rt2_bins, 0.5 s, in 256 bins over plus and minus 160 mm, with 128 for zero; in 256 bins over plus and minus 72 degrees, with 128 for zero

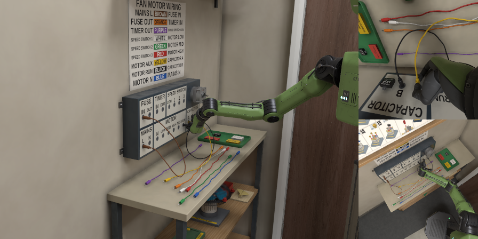R 466 -685 157, 15 -99 -8, 9 10 -99, 1, tips 19 34 107, 18 56 109, 7 44 63, -10 43 56. Base. Camera 1075 1005 647, -30 -92 -25, -95 30 2

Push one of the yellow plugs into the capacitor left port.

0 127 128 128 128 128 128 229 128 122 129 127 136 129 128 128 131 128 127 130 128 128 128
